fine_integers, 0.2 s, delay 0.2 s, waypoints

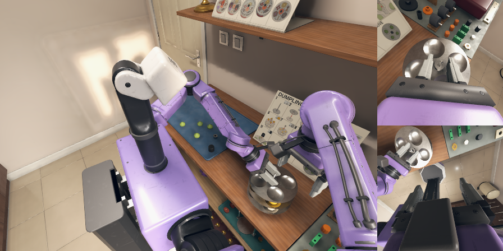R 370 -209 397, 0 0 -100, 0 -100 0, 94. L 455 -91 168, 43 -61 -67, -82 -58 0, 36. Base. Camera 22 -379 863, 27 71 -66, 90 -43 -10
36955,-20938,39721,-31402,-23,-10,9400,45530,-9078,16801,22833,-11832,10134,3574,0,0,0

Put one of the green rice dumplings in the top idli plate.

36917,-20931,39790,-31403,-24,-17,9400,42914,-2011,19606,22437,-12753,9568,3874,1,-4,2
